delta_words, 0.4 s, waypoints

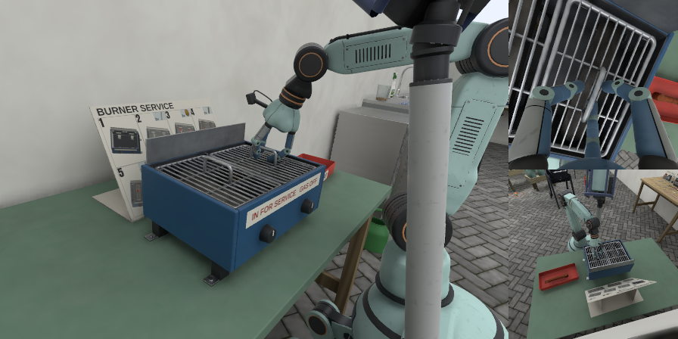R 48 229 719, -30 93 21, 70 7 71, 30, tips 0 -24 146, 20 12 147, -20 10 146. Base. Camera 1173, 3 36 93, 100 -10 0

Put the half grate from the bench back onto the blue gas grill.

R right 2 up 7 cw 1 open 9t500496501i505502500m496505501 B500500500
